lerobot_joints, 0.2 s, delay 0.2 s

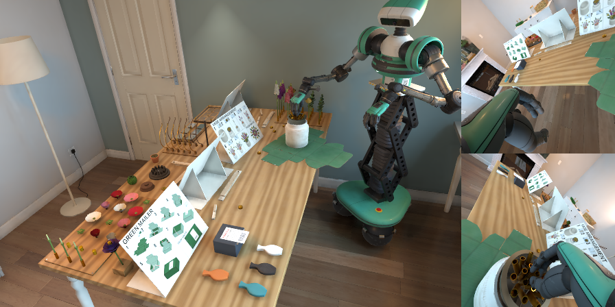R joints 20 33 -22 93 34 -58 2, 545 -226 220, 8 1 -100, 95 31 8, 3, tips 16 37 124, 24 55 125, 7 54 125, -10 43 56, -22 42 51. L joints -5 48 6 126 39 -79 23, 419 319 326, 0 0 -100, -100 0 0, 28, tips 15 -25 124, 24 -68 126, 6 -69 125, -10 -40 66, -21 -39 60. Torso joints 447. Base. Camera 1609 1595 1152, -26 -83 -50, -93 35 -9
{"right_j1.pos": 19.7, "right_j2.pos": 32.5, "right_j3.pos": -21.7, "right_j4.pos": 92.8, "right_j5.pos": 34.4, "right_j6.pos": -58.2, "right_j7.pos": 2.4, "right_grip.pos": 3, "right_thumb_x.pos": 15.5, "right_thumb_y.pos": 36.6, "right_thumb_z.pos": 124.0, "right_index_x.pos": 24.2, "right_index_y.pos": 55.4, "right_index_z.pos": 125.4, "right_middle_x.pos": 6.6, "right_middle_y.pos": 54.0, "right_middle_z.pos": 125.3, "right_ring_x.pos": -10.5, "right_ring_y.pos": 43.0, "right_ring_z.pos": 55.9, "right_little_x.pos": -21.8, "right_little_y.pos": 41.6, "right_little_z.pos": 51.0, "left_j1.pos": -4.7, "left_j2.pos": 48.1, "left_j3.pos": 5.9, "left_j4.pos": 126.1, "left_j5.pos": 39.4, "left_j6.pos": -78.9, "left_j7.pos": 22.9, "left_grip.pos": 29, "left_thumb_x.pos": 15.3, "left_thumb_y.pos": -25.3, "left_thumb_z.pos": 123.9, "left_index_x.pos": 23.7, "left_index_y.pos": -68.1, "left_index_z.pos": 125.8, "left_middle_x.pos": 6.1, "left_middle_y.pos": -68.8, "left_middle_z.pos": 124.9, "left_ring_x.pos": -9.9, "left_ring_y.pos": -40.3, "left_ring_z.pos": 65.9, "left_little_x.pos": -21.1, "left_little_y.pos": -38.7, "left_little_z.pos": 59.9, "t1.pos": 447.2, "forward.pos": 0.0, "left.pos": 0.0, "turn_left.pos": 0.0}

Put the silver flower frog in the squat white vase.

{"right_j1.pos": 19.3, "right_j2.pos": 32.1, "right_j3.pos": -22.0, "right_j4.pos": 91.8, "right_j5.pos": 34.0, "right_j6.pos": -56.9, "right_j7.pos": 2.1, "right_grip.pos": 0, "right_thumb_x.pos": 15.9, "right_thumb_y.pos": 45.6, "right_thumb_z.pos": 121.1, "right_index_x.pos": 22.8, "right_index_y.pos": 50.8, "right_index_z.pos": 123.6, "right_middle_x.pos": 6.2, "right_middle_y.pos": 49.3, "right_middle_z.pos": 122.4, "right_ring_x.pos": -10.7, "right_ring_y.pos": 43.3, "right_ring_z.pos": 55.5, "right_little_x.pos": -21.1, "right_little_y.pos": 40.8, "right_little_z.pos": 51.9, "left_j1.pos": -4.8, "left_j2.pos": 48.1, "left_j3.pos": 6.0, "left_j4.pos": 126.1, "left_j5.pos": 39.4, "left_j6.pos": -78.9, "left_j7.pos": 22.9, "left_grip.pos": 29, "left_thumb_x.pos": 15.4, "left_thumb_y.pos": -25.4, "left_thumb_z.pos": 123.9, "left_index_x.pos": 23.7, "left_index_y.pos": -68.0, "left_index_z.pos": 125.8, "left_middle_x.pos": 6.1, "left_middle_y.pos": -68.8, "left_middle_z.pos": 124.9, "left_ring_x.pos": -10.0, "left_ring_y.pos": -41.2, "left_ring_z.pos": 66.0, "left_little_x.pos": -20.8, "left_little_y.pos": -38.6, "left_little_z.pos": 60.0, "t1.pos": 447.2, "forward.pos": -0.1, "left.pos": -0.2, "turn_left.pos": 0.0}
